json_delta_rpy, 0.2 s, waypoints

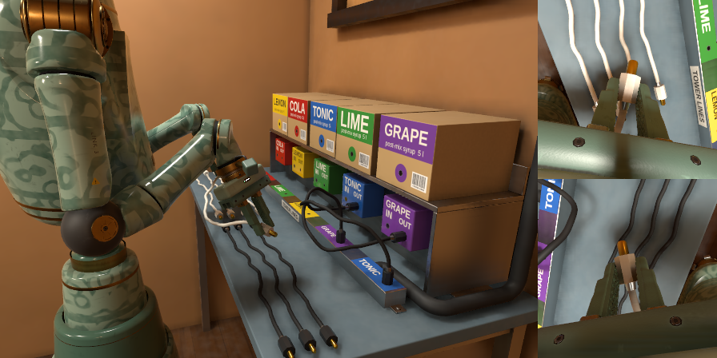R 356 -218 932, 39 -24 -89, -85 -47 -24, 20. L 354 224 933, 39 24 -89, 85 -47 25, 20. Base. Camera 145 -918 1253, 29 91 -28, 95 -31 -1

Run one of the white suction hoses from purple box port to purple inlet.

{"right": {"position": {"x": 0.0, "y": -0.8, "z": -0.1}, "rotation": {"roll": 0.1, "pitch": 0.0, "yaw": 0.0}, "grip": 0.00}, "left": {"position": {"x": -0.1, "y": -0.9, "z": 0.4}, "grip": 0.00}, "base": {"forward": -1.6, "left": -47.6, "turn_left": -0.1}}
